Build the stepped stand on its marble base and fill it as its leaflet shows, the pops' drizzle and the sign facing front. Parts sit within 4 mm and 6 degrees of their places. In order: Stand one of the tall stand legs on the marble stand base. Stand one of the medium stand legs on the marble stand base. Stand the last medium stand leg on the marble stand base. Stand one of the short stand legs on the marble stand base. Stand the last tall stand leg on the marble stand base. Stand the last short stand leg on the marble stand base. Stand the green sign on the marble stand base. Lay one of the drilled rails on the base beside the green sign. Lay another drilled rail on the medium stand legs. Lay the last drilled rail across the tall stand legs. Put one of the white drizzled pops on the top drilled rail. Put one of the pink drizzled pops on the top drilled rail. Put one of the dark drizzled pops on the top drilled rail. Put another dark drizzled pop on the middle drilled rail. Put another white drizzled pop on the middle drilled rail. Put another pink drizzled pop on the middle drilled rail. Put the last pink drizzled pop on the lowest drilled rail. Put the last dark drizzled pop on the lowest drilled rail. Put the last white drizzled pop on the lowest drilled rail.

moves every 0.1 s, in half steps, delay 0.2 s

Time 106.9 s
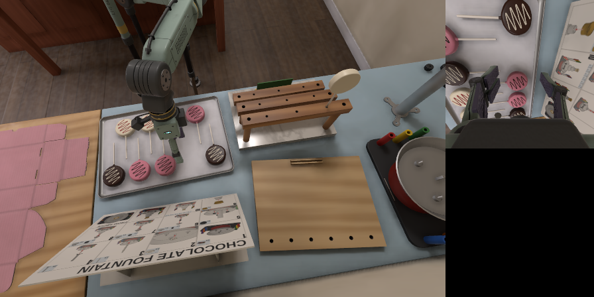C567 R455651312501599489520489403079e466600408

R464550487512500502500
R489530494
hold
hold
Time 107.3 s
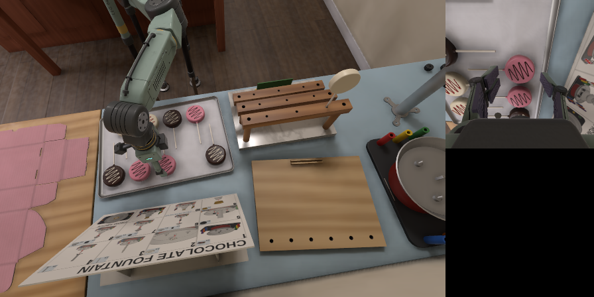C567 R446661308500600500520500402079e456606398

hold
hold
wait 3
R500518500
R500536500
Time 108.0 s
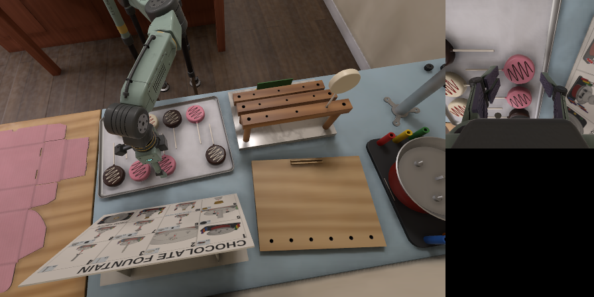C567 R446662308500600500520500402079e456606398

R502544500
R502540500
R500524500
hold
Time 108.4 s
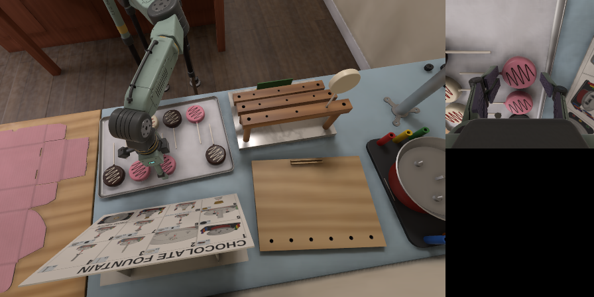C567 R446669308500600500520500402079e458610398

R500500500
R500500500500500500483
hold
hold
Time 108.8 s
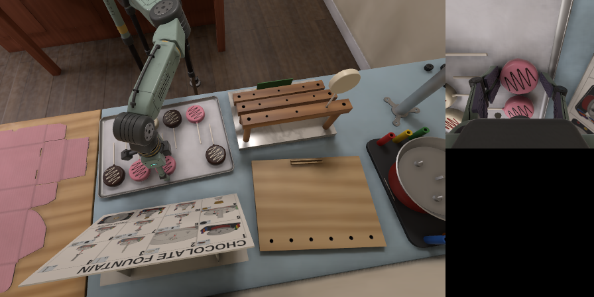C567 R446671308500600500520500402079e458611398

hold
hold
hold
hold
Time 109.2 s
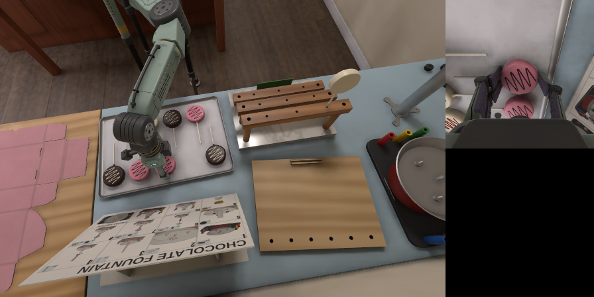C567 R446671308500600500520500402067e458611398

hold
R500484502
R501466506496500499500e510474514
R503450521488500498500
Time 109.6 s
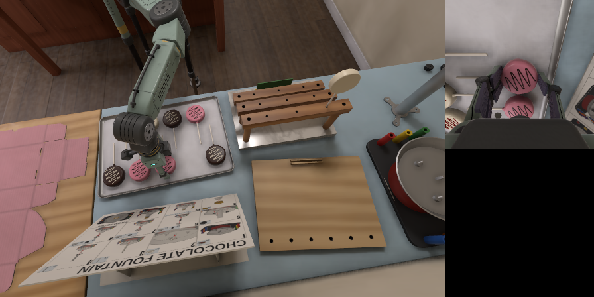C567 R446670308500600500520500402065e458611398

R509440536478500497500
R525424548466500495500
R542412557458502494500
R564408558454502495500e591472639
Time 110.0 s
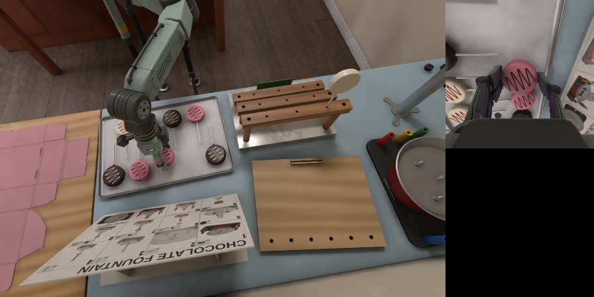C567 R447660313502599488520488403065e465604406

R581412552454500495500e578492639
R597420543454500495500e565504635
R602426537454500493500e550512627
R608432532456500494500e541524621
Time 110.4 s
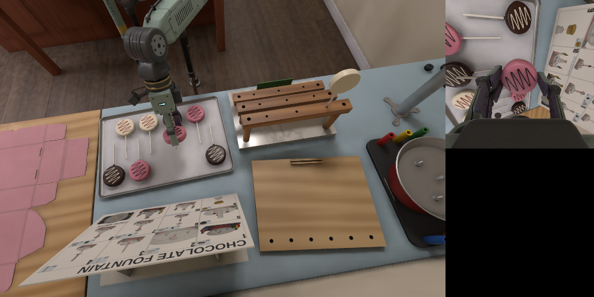C567 R464639325507588452518452414065e486597441

R615436529456500494500e534538614
R618440526456500494500e526548597
R616444523458500494500e520556586
R620446522458500494500e515564577
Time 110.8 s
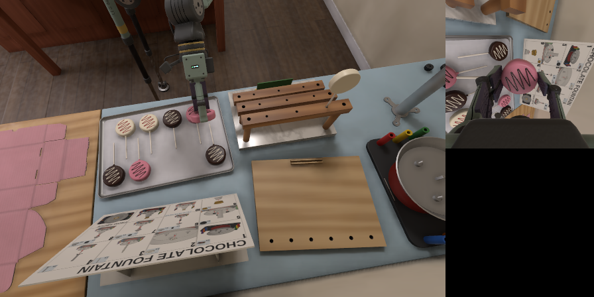C567 R484627331510571430515430431065e492601459

R620448522458500494500e510564558
R622448520456500494500e507574548
R621450518459500492500e504574527
R621452516459498492500e505572509
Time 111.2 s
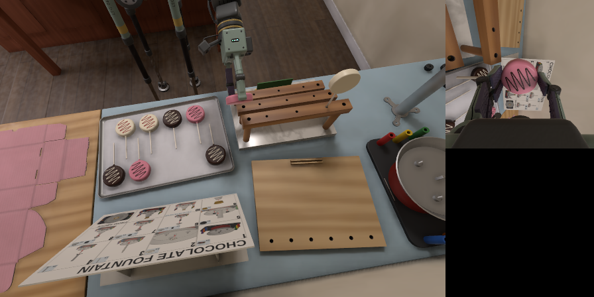C567 R513614336512543411511410458065e496618476

R623452514458498494500e502576488
R616456509460500494500e498574469
R605472501464500495500e495570455
R574490491474498496500
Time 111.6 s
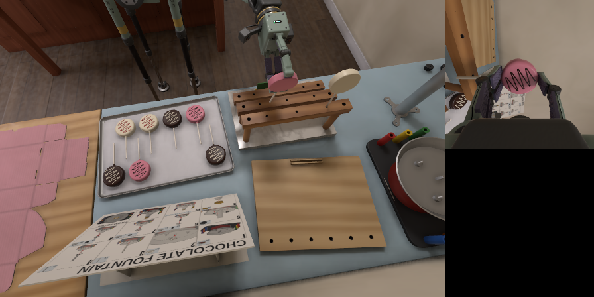C567 R538604339514515402507401486065e496633474

R547502485484498498500
R520508487492498499500
R505510493
R498508498
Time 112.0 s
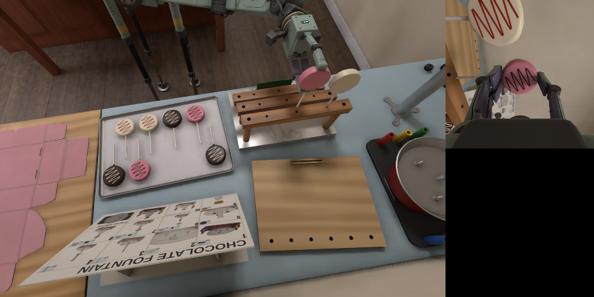C567 R550604337514502401505400499065e495641466

hold
R498500500
hold
hold
hold
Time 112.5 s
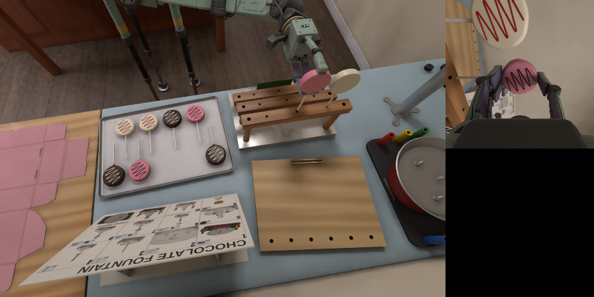C567 R549605337515502401505400499065e495642466

R500504502500500498500
R500510502
R500514502
R498514500500502500500
R500514500
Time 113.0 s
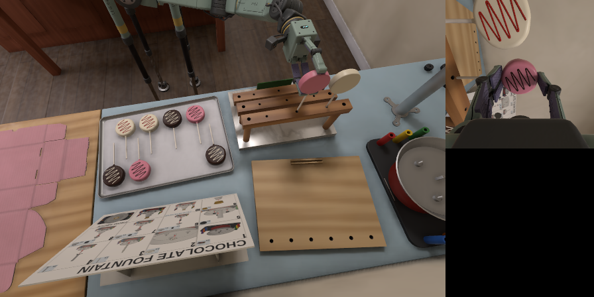C567 R549606337515502401504400499065e495643467

R500512500
R500508500
R500502500
hold
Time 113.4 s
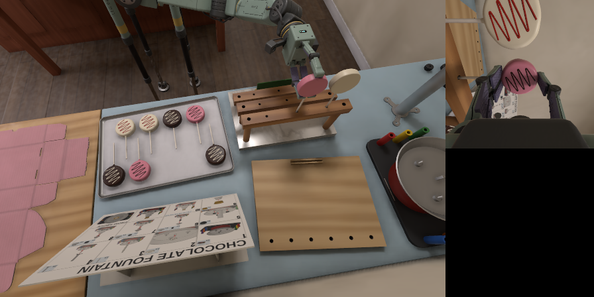C567 R549609337514502401504400499065e494645466

hold
R500506500
R498512500
R498514500
R500512500
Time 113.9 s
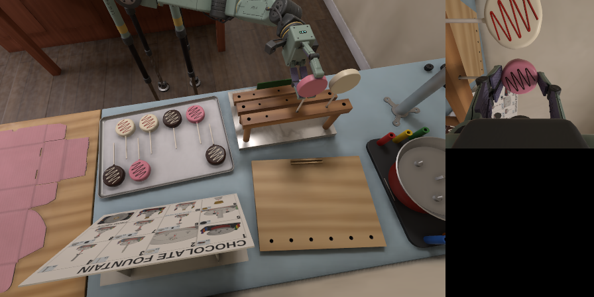C567 R549610337514502401504400499065e494646466

R500508500
hold
hold
hold
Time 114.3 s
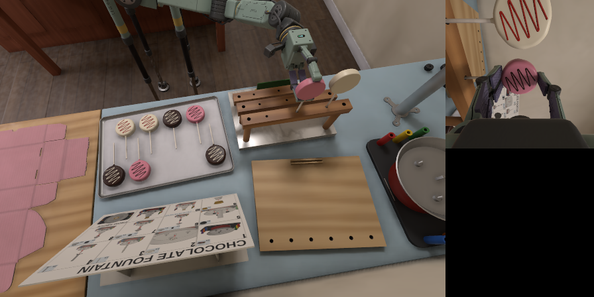C567 R549612337514502401504400499065e494647466

R500500500500500500519
hold
hold
hold
hold
